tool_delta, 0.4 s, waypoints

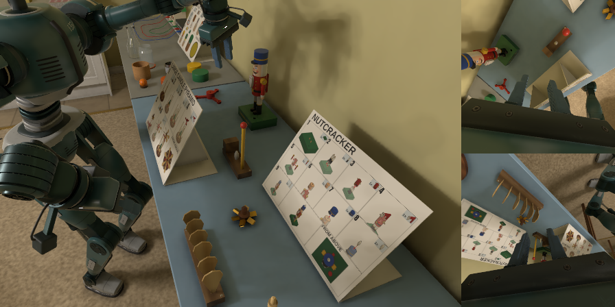R -200 438 386, 31 84 44, -94 22 25, 33. L -19 330 869, 12 97 23, -63 25 -73, 37. Base. Camera 1474, 0 62 79, 100 0 0

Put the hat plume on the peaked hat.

R500500500500500500501 L500500500500500500500 B486501393
